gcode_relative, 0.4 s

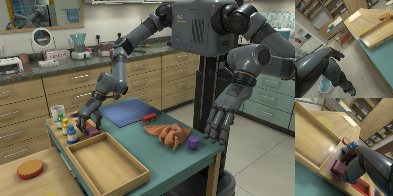R 653 -69 45, 0 -2 -100, 100 0 0, 35, tips 16 18 124, 26 69 124, 6 69 125, -13 42 57. L 459 436 204, 1 -1 -100, -99 -12 0, 96, tips 17 13 122, 29 -106 123, 6 -107 125, -18 -107 121. Base. Camera 969 755 544, -56 -73 -39, -79 61 -2

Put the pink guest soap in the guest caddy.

T1 G91 G1 X0.0 Y0.0 Z0.0 A0.0 B0.0 C0.0 S39.2
T1 M100 (thumb) -0.7 -15.6 2.2
T1 M100 (index) 0.5 8.9 1.4
T1 M100 (middle) 0.0 10.4 2.5
